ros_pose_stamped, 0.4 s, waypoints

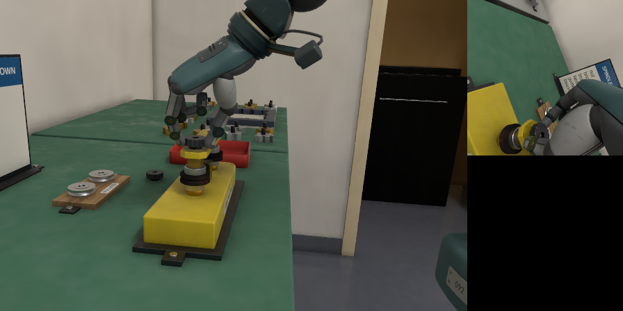R 469 -175 127, 0 -32 -95, 100 0 0, 9, tips 22 33 123, 15 69 125, 7 45 63. Camera 522 344 245, -19 -95 -26, -98 18 4
pose: {position: {x: 0.4693, y: -0.1751, z: 0.1265}, orientation: {x: 0.699, y: 0.697, z: -0.114, w: 0.112}}
gripper: {position: 0.0090}
thumb: {thumb_x: 0.0222, thumb_y: 0.0330, thumb_z: 0.1227}
index: {index_x: 0.0146, index_y: 0.0694, index_z: 0.1247}
middle: {middle_x: 0.0069, middle_y: 0.0446, middle_z: 0.0626}

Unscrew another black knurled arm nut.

pose: {position: {x: 0.4720, y: -0.1755, z: 0.1261}, orientation: {x: 0.694, y: 0.700, z: -0.116, w: 0.117}}
gripper: {position: 0.0003}
thumb: {thumb_x: 0.0160, thumb_y: 0.0743, thumb_z: 0.0992}
index: {index_x: 0.0239, index_y: 0.0176, index_z: 0.0935}
middle: {middle_x: 0.0069, middle_y: 0.0447, middle_z: 0.0626}
